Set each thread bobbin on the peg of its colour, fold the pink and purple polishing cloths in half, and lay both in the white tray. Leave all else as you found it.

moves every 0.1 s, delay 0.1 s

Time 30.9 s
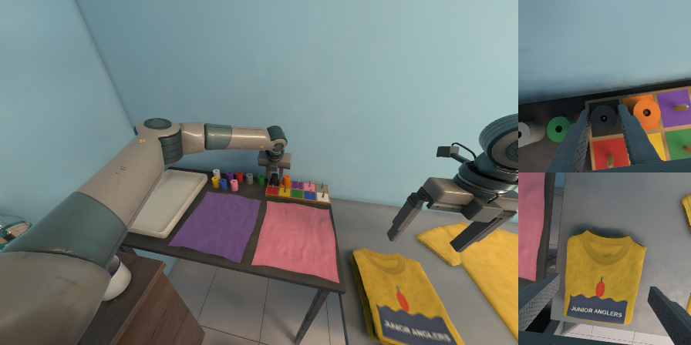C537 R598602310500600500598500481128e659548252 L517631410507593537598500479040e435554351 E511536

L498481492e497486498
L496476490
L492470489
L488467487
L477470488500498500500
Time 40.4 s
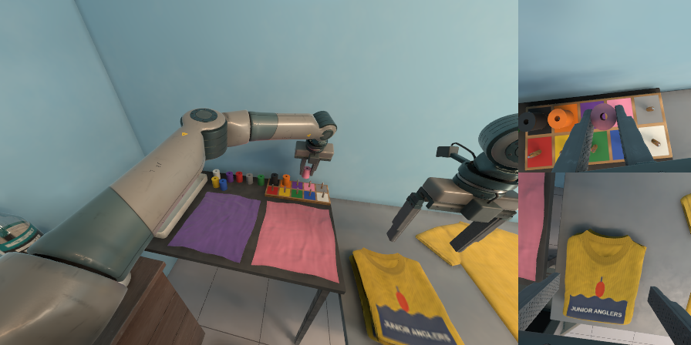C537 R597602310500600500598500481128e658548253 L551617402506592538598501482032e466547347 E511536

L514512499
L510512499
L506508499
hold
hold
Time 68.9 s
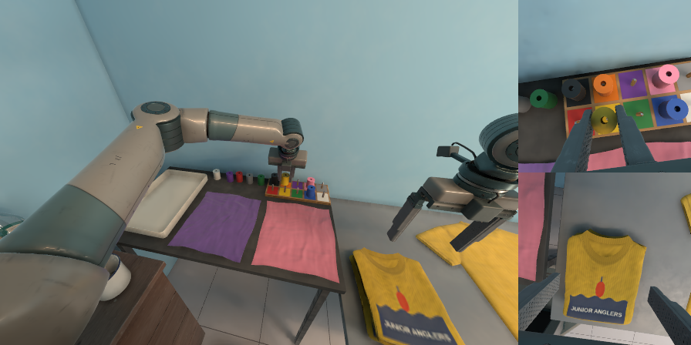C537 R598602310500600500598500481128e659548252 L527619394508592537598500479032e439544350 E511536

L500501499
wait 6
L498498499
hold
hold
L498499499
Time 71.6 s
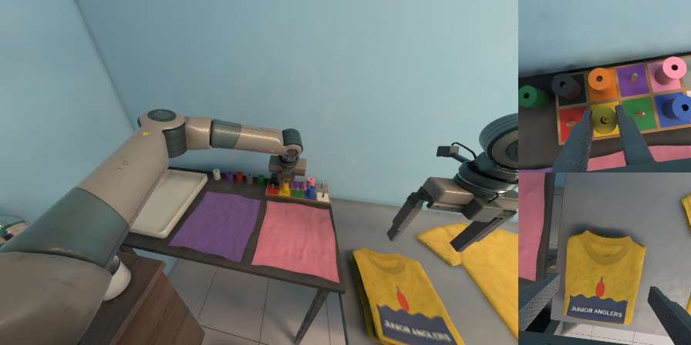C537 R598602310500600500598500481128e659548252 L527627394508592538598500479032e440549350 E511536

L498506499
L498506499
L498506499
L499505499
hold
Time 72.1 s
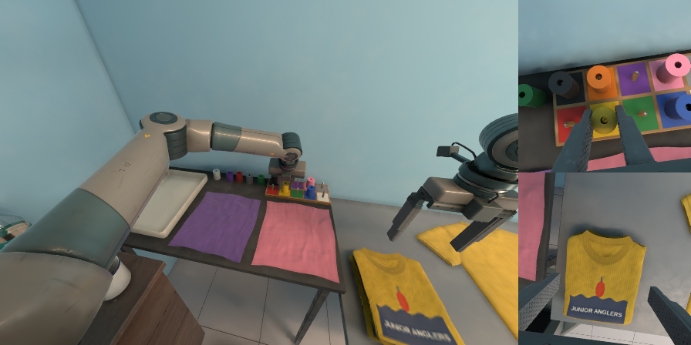C537 R598602310500600500598500481128e659548252 L527630394508592538598500479032e440550350 E511536

hold
hold
hold
L498499499500500500510
L498499499500500500508
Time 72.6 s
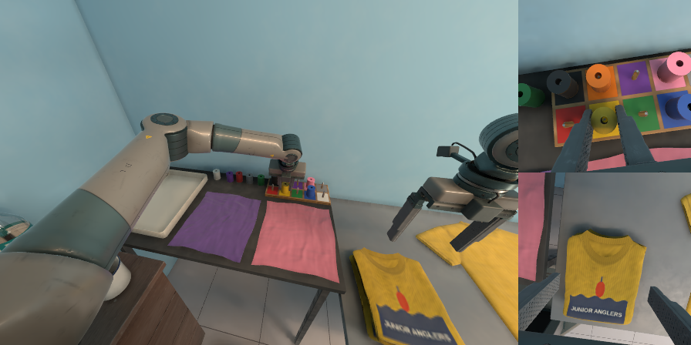C537 R598602310500600500598500481128e659548252 L527631394508592538598500479035e440551351 E511536

hold
L499499499
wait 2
L499494496
L499489493
L498482490
L497476489
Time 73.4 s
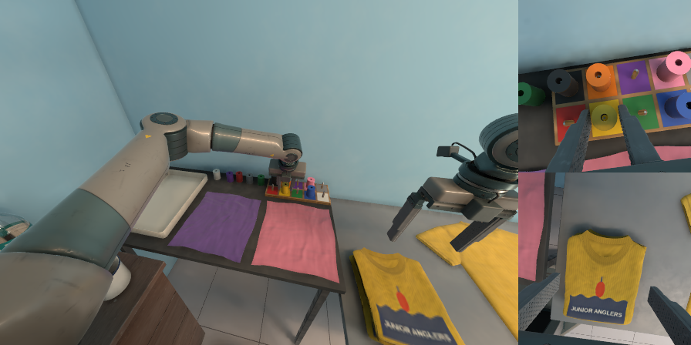C537 R598602310500600500598500481128e659548252 L527630393508592538598500479040e440550350 E511536

L494470490
L488466494
L477470498500502500500
L466476503500504500500
L457486506500508500500
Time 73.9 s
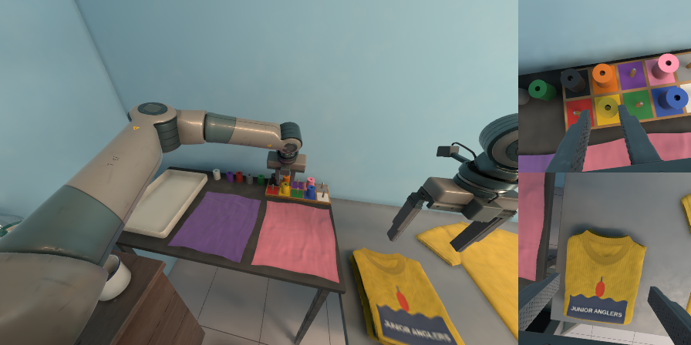C537 R598602310500600500598500481128e658548252 L524619390508592538598500479040e436544350 E511536

L452492509501510499500
L449496512501512499500e445502491
L447498514501513499500e443503488
L445499516501513499500
L443500517501513500500
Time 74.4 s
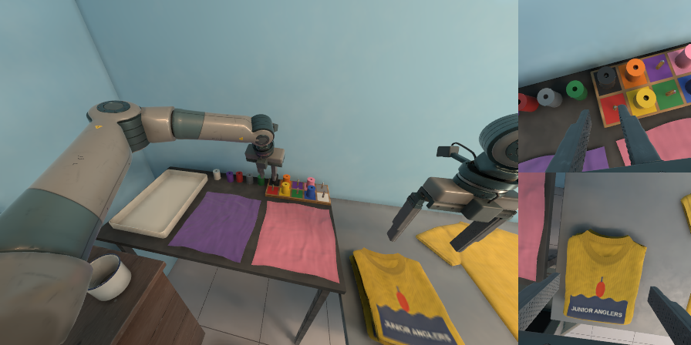C537 R598602310500600500598500481128e659549252 L507616394514592537594500466040e416543347 E511536

L442500519502513500500
L443500519502513499500
L444499520502513499500
L445499520502513499500
L448499520501513499500
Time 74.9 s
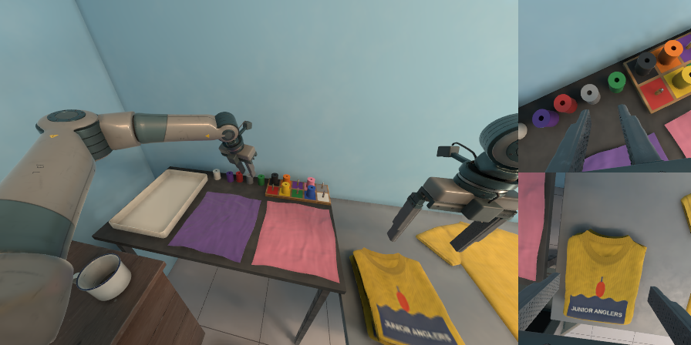C537 R598602310500600500598500481128e659548252 L485616402521591536586500450040e395546340 E511536

L451500519501513499500
L456500518501512499500
L462501515502510500500e481507489
L469506513e487505492
L476512510501503500500
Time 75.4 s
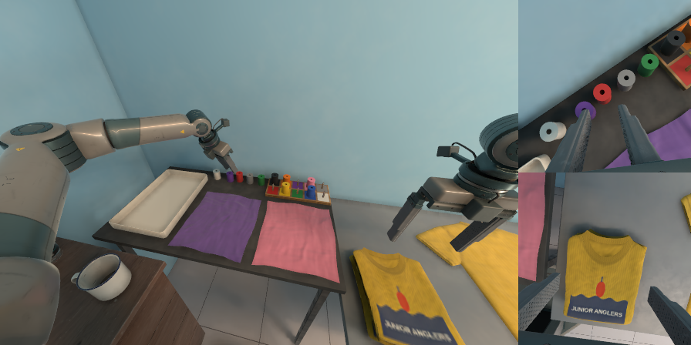C537 R598602310500600500598500481128e659548252 L467616410528590533577499436040e382551333 E511536

L482515508
L487515506
L492510503
hold
hold
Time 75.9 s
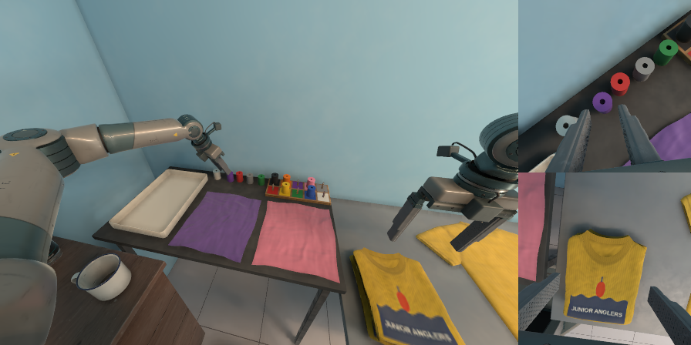C537 R598602310500600500598500481128e659548252 L460621413529590533575500434040e379553332 E511536

hold
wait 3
L501499499
hold
hold
hold
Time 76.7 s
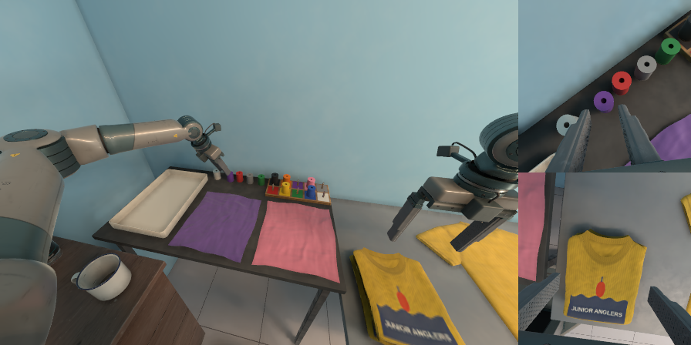C537 R598602310500600500598500481128e659548252 L460622413529590533575500434040e379553332 E511536

hold
L501502500
L502506501
L504511503
L505515505
L506518506
L506519506
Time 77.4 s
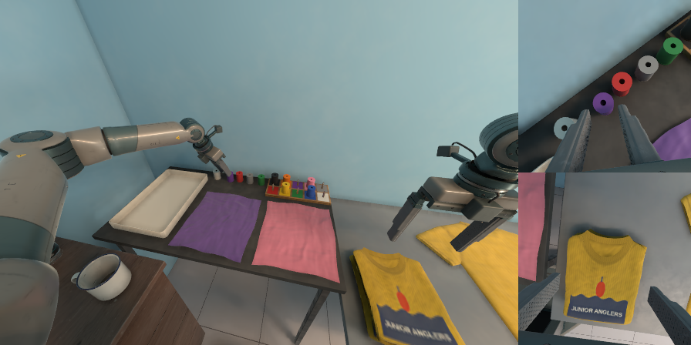C537 R598602310500600500598500481128e659548252 L461625414529590533575500434040e381555333 E511536

L506519506
L506519506
L506516505
L504512504
L503508502
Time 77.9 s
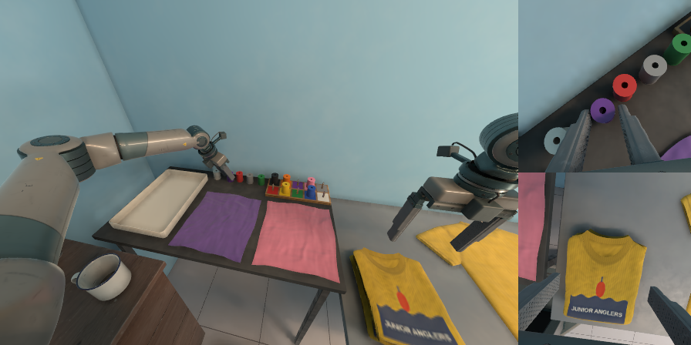C537 R598602310500600500598500481128e659548252 L463632417529590533575500434040e384558335 E511536

hold
hold
hold
L500499499500500500496
hold
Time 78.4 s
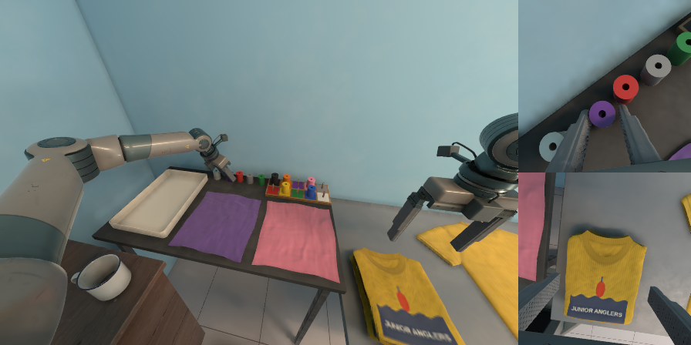C537 R598602310500600500598500481128e659548252 L464635418529590533575500434040e385560336 E511536

L499499499500501500496
hold
L499498499500500500496
hold
L500498499500500500496
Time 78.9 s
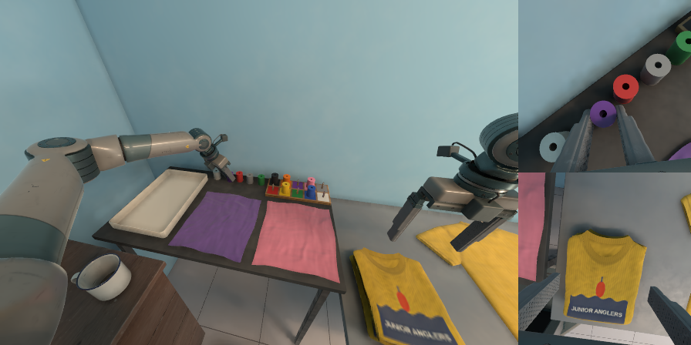C537 R598602310500600500598500481128e659548252 L464635418529590532575500433033e385560336 E511536

L500499499500500500505
hold
L500499499
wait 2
L500494499
L500489499
L500482499
L499478499
